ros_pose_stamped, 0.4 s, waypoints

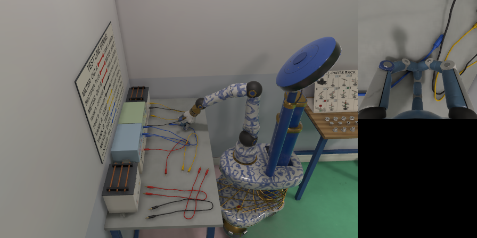R 470 -165 5, 48 -19 -85, 7 -96 26, 0, tips 0 -6 132, 6 4 133, -5 4 132. Base. Camera 474 1165 1134, 1 -78 -63, -100 1 -3
pose: {position: {x: 0.4700, y: -0.1652, z: 0.0046}, orientation: {x: 0.961, y: 0.067, z: 0.244, w: 0.116}}
gripper: {position: 0.0000}
thumb: {thumb_x: 0.0000, thumb_y: -0.0059, thumb_z: 0.1319}
index: {index_x: 0.0060, index_y: 0.0035, index_z: 0.1326}
middle: {middle_x: -0.0054, middle_y: 0.0037, middle_z: 0.1324}
base: {forward: 0.0000, left: 0.0000, turn_left: 0.000}

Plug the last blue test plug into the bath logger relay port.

pose: {position: {x: 0.4707, y: -0.1653, z: 0.0103}, orientation: {x: 0.960, y: 0.067, z: 0.244, w: 0.116}}
thumb: {thumb_x: 0.0000, thumb_y: 0.0020, thumb_z: 0.1270}
index: {index_x: -0.0045, index_y: -0.0030, index_z: 0.1241}
middle: {middle_x: 0.0056, middle_y: -0.0032, middle_z: 0.1234}
